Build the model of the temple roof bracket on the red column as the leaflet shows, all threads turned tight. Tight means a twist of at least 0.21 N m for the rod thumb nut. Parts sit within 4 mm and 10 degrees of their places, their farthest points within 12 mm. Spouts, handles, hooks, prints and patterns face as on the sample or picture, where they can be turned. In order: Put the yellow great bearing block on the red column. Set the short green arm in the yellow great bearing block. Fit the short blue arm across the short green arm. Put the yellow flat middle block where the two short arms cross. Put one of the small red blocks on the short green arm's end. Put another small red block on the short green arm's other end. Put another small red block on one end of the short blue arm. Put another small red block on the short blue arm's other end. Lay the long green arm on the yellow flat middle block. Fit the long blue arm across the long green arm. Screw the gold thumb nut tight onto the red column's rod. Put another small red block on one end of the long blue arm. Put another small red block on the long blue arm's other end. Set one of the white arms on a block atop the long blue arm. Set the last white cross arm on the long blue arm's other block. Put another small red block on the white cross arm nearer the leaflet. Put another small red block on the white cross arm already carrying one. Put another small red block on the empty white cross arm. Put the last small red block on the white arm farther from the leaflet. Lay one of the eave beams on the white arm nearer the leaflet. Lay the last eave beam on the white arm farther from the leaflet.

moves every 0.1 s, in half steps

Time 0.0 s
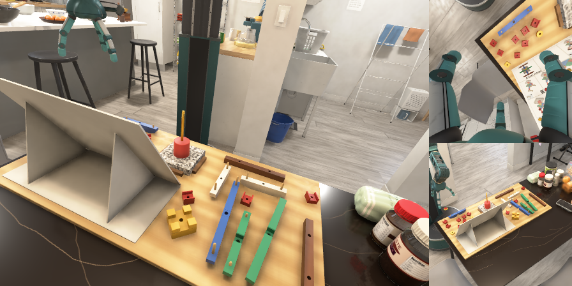C533 R411541428500600500505500400148t500416653i573542653m427542653e444464464

hold
R502500500
R505504495500496500500
R511508485498490500500
R520514477498484498500
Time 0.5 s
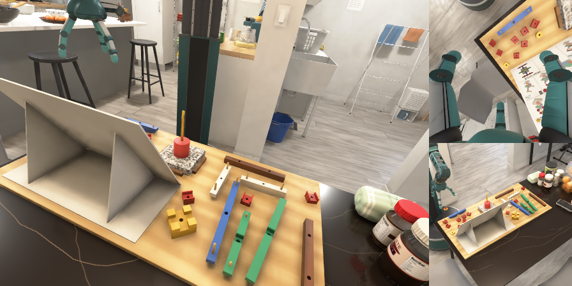C533 R412542427500600500508500400148t500416653i573542653m427542653e445465464

R528518469496476499500
R539524465496470499500e530542489
R546524459496464499500e541552493
R557530459496460499500e548570496
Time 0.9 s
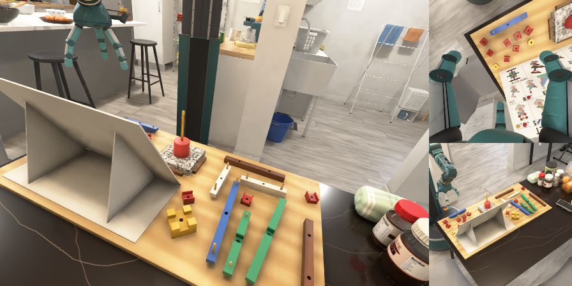C533 R419547420502600497528497404148t500416653i573542653m427542653e451474462

R565532461496456499500
R572532466496452501500
R580532472498450500500
R584528480498448502500
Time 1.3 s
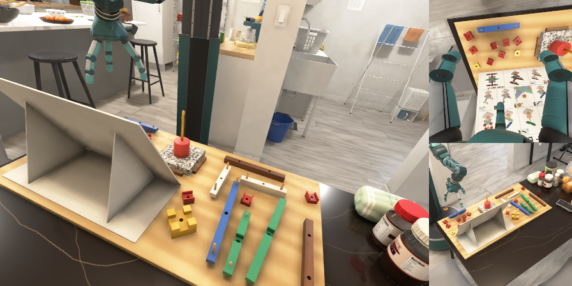C533 R434553413503600496558495418148t500416653i573542653m427542653e463489463

R586526489500448502500
R586526502500448502500
R582522511501450504500
R578518520503452503500
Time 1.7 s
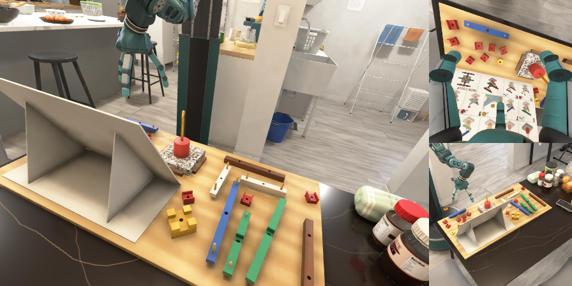C533 R451558412502600497583497445148t500416653i573542653m427542653e476504469

R571512525503456505500
R564508529503460505500
R554506531503464505500
R544504531503470503500
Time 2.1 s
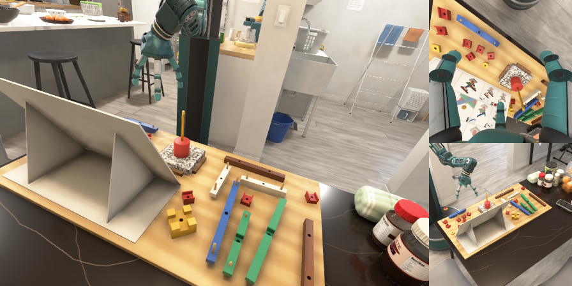C533 R464560418499600500596501471148t500416653i573542653m427542653e485515478

R535504529503476503500
R528502525503480503500
R520500518503486503500
R511500512502492502500
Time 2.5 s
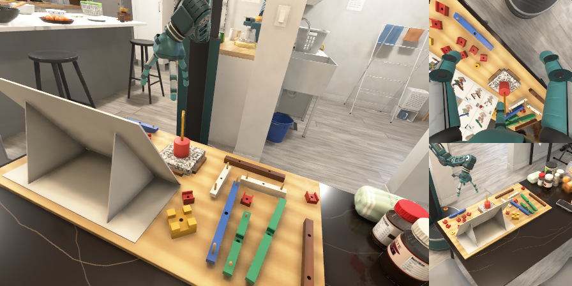C533 R470560423496600501599504486148t500416653i573542653m427542653e489521484

hold
hold
hold
R522506499502484500500t500505500i496498500m504498500
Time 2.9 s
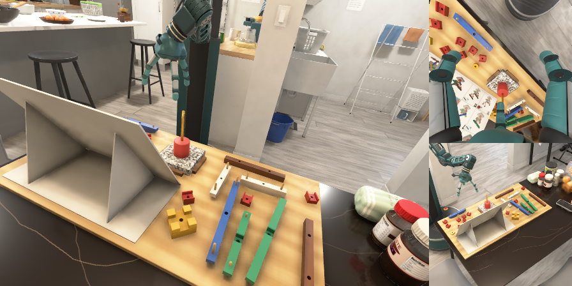C533 R471560424496600502599504488148t500416653i573542653m427542653e489521484

R549516499502468500500t500510500i491495500m509495500
R578524499504448501500t500511500i490494500m510494500
R596530497504436501500t500509500i491495500m509495500
R610534496506426499500t500507500i491495500m509495500
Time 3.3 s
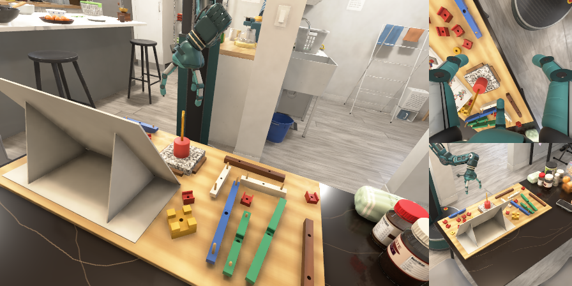C533 R487566423494600503596505526124t500429653i561535653m439535653e495524489

R618536495505422497500t500505500i491495500m509495500
R618536497508422498500t500505500i491495500m509495500
R618538497508420498500t500506500i491495500m509495500
R618538497507420496500t500508500i491495500m510495500
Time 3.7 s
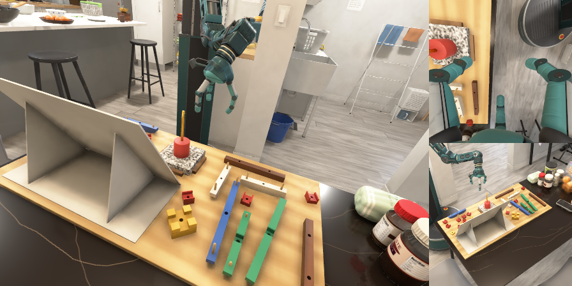C533 R511573423493600506567501574102t500437653i550529653m450529653e504526493

R620538496507422494500t500508500i492495500m508495500
R620536496507424494500t500508500i496498500m504498500
R620536496507424494500t500508500i497498500m503498500
R616536495507426494500t500498500i499499500m501499500
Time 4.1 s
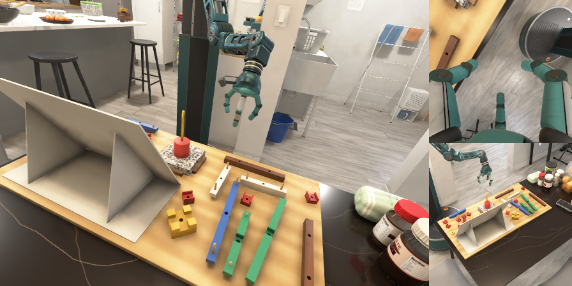C533 R536581422492599507519494598086t500447653i544525653m456525653e511524493

R610534496507432494500t500503499i490494498m510494498
R591528496507444494500t500502500i499499500m501500500
R573522496505456495500t500504500
R551514497503470495500t500504500
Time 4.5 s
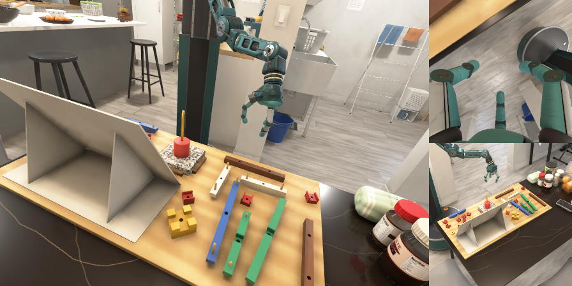C533 R554587422491599509481490598081t500448653i541524653m459524653e519517489

R530508497502480498500i502501500m498501500
R514504499
hold
R500500500500500498500
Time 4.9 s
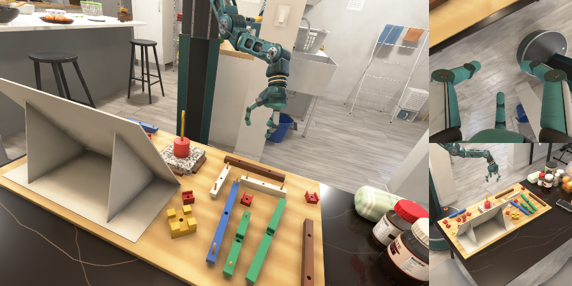C533 R557587422491599509475489596082t500451652i542525653m457525653e521515487

hold
hold
hold
B505500500
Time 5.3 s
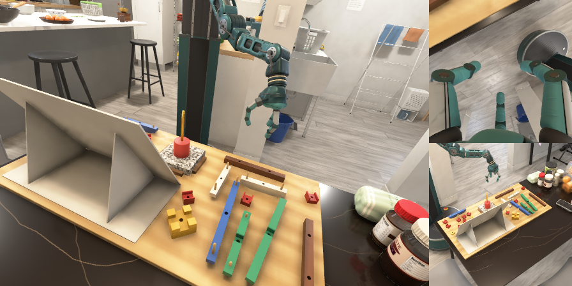C533 R556587422492599509475489596082t500451652i543525653m457525653e521515488

B515500500
B527500500
B538500500
B547500500
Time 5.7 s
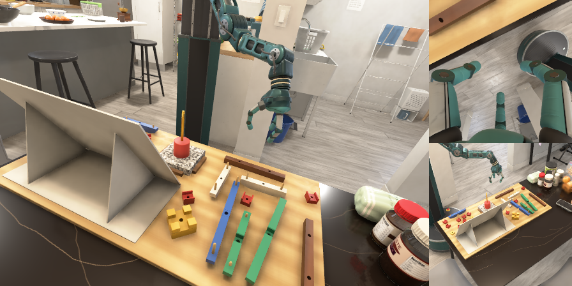C533 R557587410492599508475490596082t500451652i543525653m457525653e521516478

B556500501
B563500501
B568500501
B570500500
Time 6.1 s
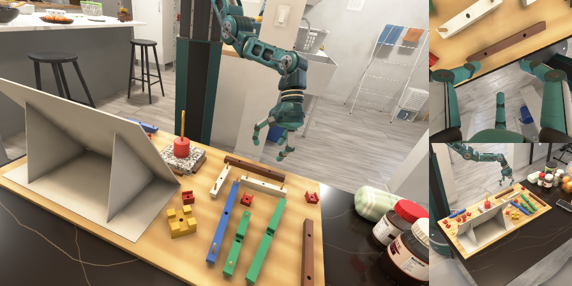C533 R559587384492599509475490596082t500451652i543525653m457525653e523515454

B571500500
B570500500
B568500500
R500498502 B565500501
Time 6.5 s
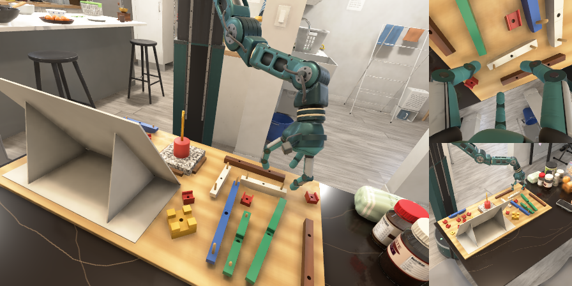C533 R560588355492599509475489596082t500451652i543525653m457525653e524515425

B558500501
B550500501
B541500500
B530500500
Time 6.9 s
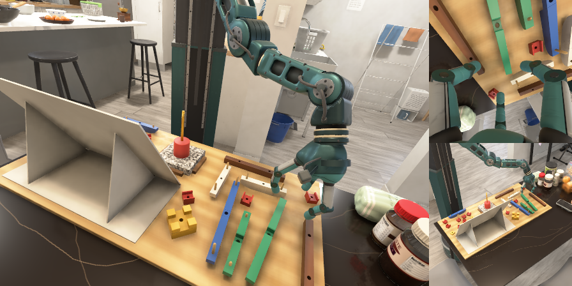C533 R561588336492599509475489596082t500451652i543525653m457525653e526515404

B519500500
B508500499
B502500491
B499500476
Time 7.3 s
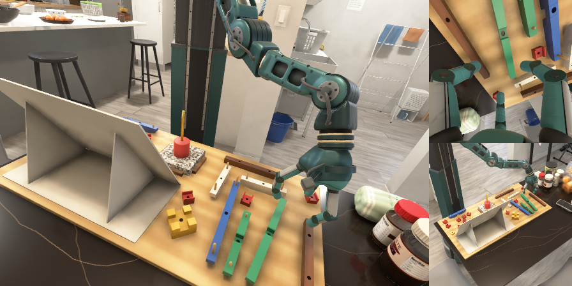C533 R560587332492599509476489596082t500451652i543525653m457525653e526515398

R498498500 B500500457
R495500497 B500500443
B500500433
B500500428
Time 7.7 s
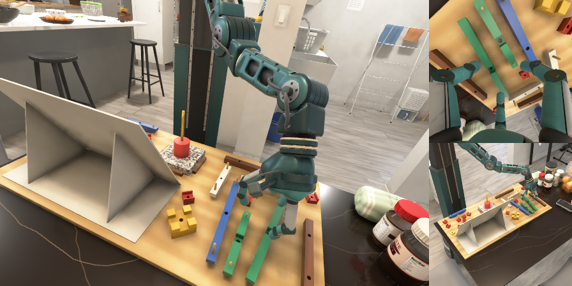C533 R536588322493599510492489599082t500451652i543525653m457525653e515515394

R498500501 B500500428
B500500435
B500500445
B500500459
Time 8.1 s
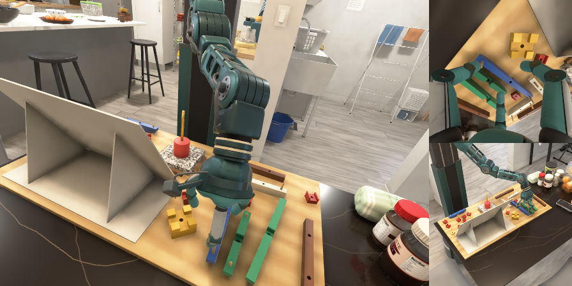C533 R509587317495599511510489599082t500451652i543525653m457525653e500515391

R504500500 B500500475
hold
R506498501
hold
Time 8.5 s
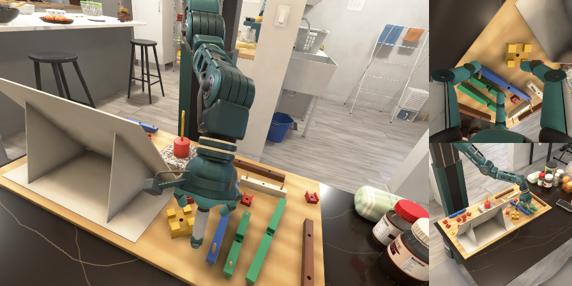C533 R506587317496599511513489599082t500451652i543525653m457525653e497515391

hold
hold
hold
R485510513
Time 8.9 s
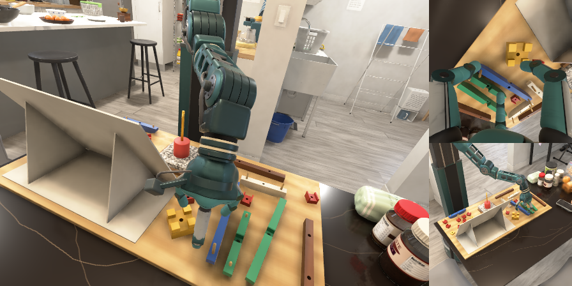C533 R506587317495599511512489599082t500451652i543525653m457525653e497515391

R470520527
R456530539
R455530540
R459528535500502500500
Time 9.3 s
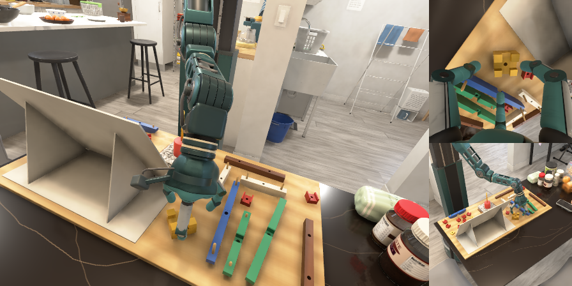C533 R498593324496599511512489599082t500451652i543525653m457525653e493522398

R471520525
R486510512
hold
hold
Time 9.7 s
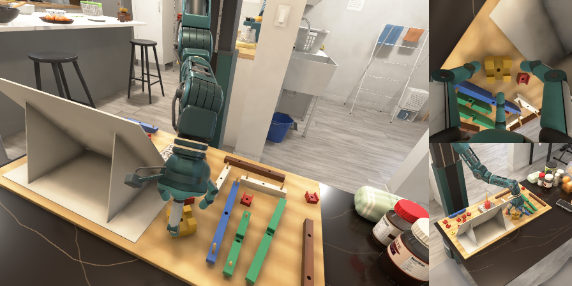C533 R495595326496599511513490599082t500451652i543525653m457525653e491525402

R496516501501500494500
R494532502502500489500
R494538502502500489500
R497532499
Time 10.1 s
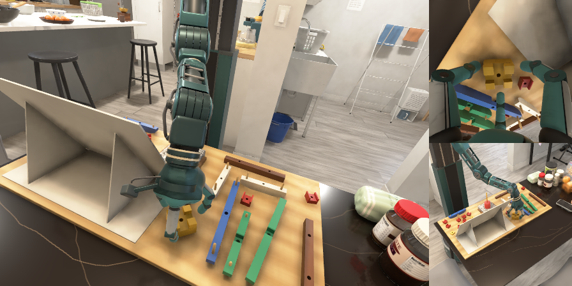C533 R494601327501599512512487598082t500451652i543525653m457525653e490524401

R500526500
R500520500
R502514499
R500510500
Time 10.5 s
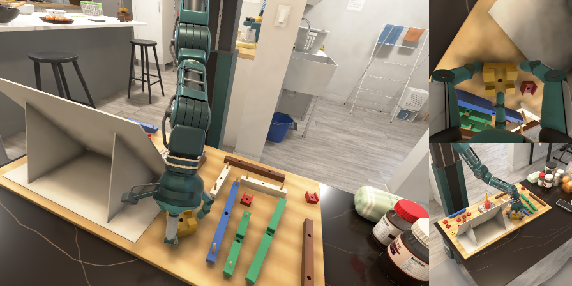C533 R494604326501599512512488599081t500453652i543525653m457525653e490523399

hold
Rt500498501
Rt500497501
hold
Rt500496501
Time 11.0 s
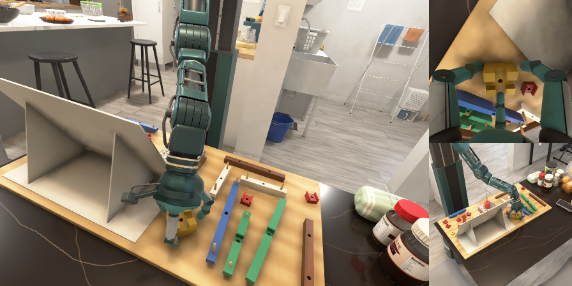C533 R494604326501599511513489599080t500453652i543525653m457525653e490523399

R501500504
R501490504t500495501
R501478502t500496500
R499468498t500500499
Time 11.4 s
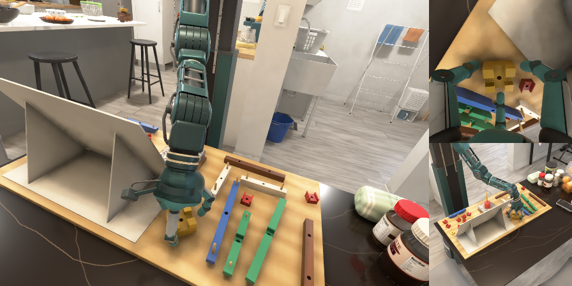C533 R494601326501599512513488598083t500448653i543525653m457525653e490524400

R500464500t500502499
R499466503
R501474502t500501500
R500484500
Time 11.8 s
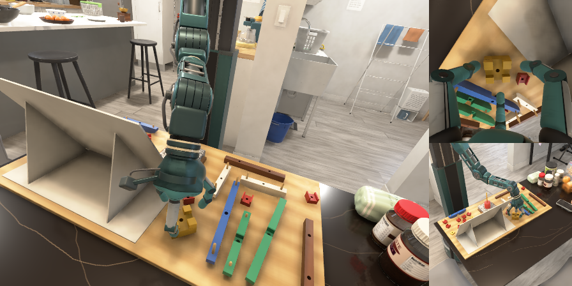C533 R494595327501599512512488598082t500450652i543525653m457525653e490525402

hold
R499498498
hold
hold
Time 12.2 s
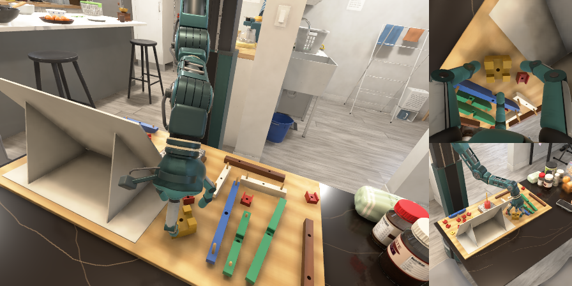C533 R494595326501599512512488598082t500451652i543525653m457525653e490525402

R503514501487500502500t500503500i498499500m502499500
R506530501473500504500i496498500m504498500
R505538504t500510499i487492498m513492498
R503530501491500501500t500502500i498499500m502499500
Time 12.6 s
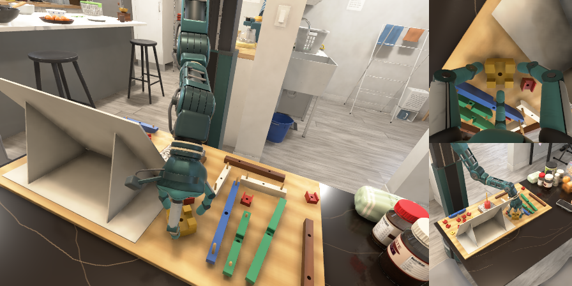C533 R495600326500600500513500599066t500457652i535520652m465520652e490529408

R501524497
R502522499i505503501
R500516500
R500510500
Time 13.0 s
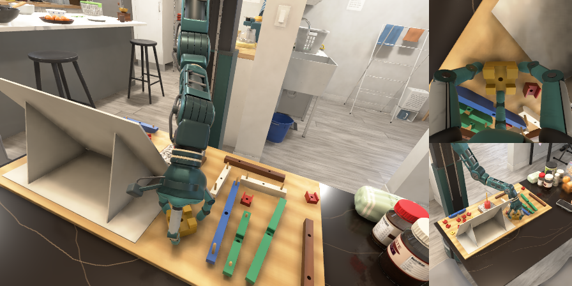C533 R495604326500600500513500599074t500455652i539523653m461522653e490528407

R500504500
hold
hold
hold
Rt500503500i497498500m503499500
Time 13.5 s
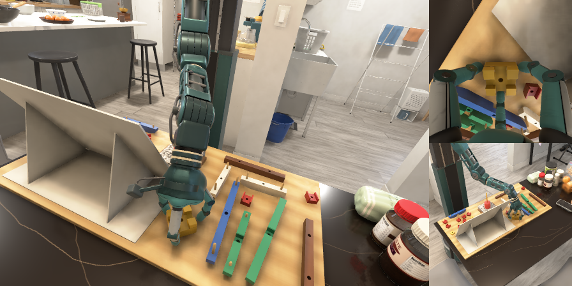C533 R495605326500600500513500599074t500455652i540523653m461522653e490528407

Rt500508500i492496500m504497500
Rt500507500i494497500
Rt500505500i495497500m505497500
Rt500499500i500500499m505497500
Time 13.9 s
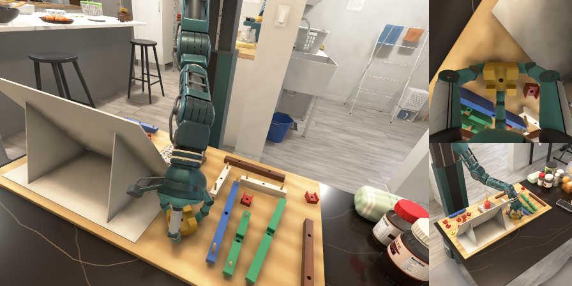C533 R495605326500600500513500599063t500460653i535520653m466520653e490528407

Rt500501500i498499499m502499500
Rt500509498i488493497m509495497
Rt500519495i477487493m519489493
Rt500524492i471483488m525485488
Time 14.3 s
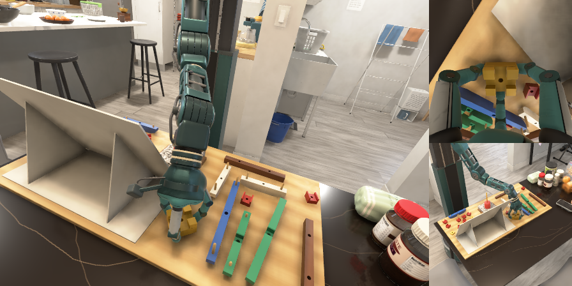C533 R495605326500600500513500599057t500462652i534519652m471517652e490528407

Rm523487490
Rt500521493i474485489m517490492
Rt500519494i476486491m513492495
Rt500518495i478486492m512493496
R500496500t500517495i479487492m511494496
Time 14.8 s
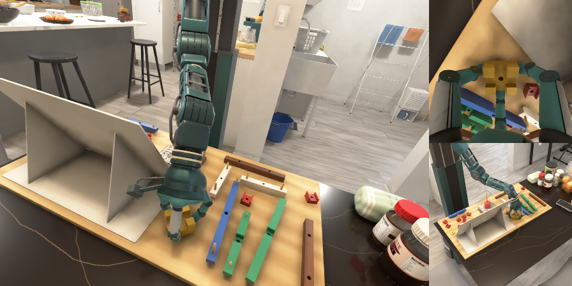C533 R495605326500600500513500599055t500462652i534519652m474515651e490528407

R503482498500498500500t500516495i480487492
R513464494500496500500i480487493m510494496
R535450481500494500500i481487493
R556444472500492500500i481486493
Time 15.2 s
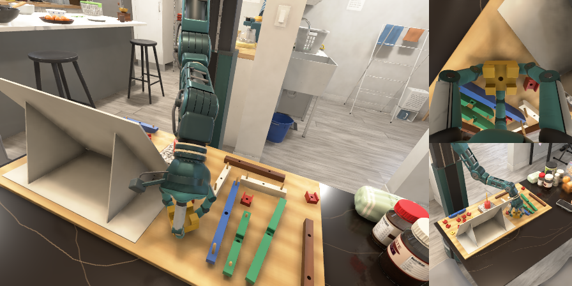C533 R498599325500600500510500599055t500462652i534519652m473515651e491528406

R556438472500496500500i481486493
R541440479500502500500i481486493m510494497
R527450486500506500500i481486493
R518464490500506500500i481486493
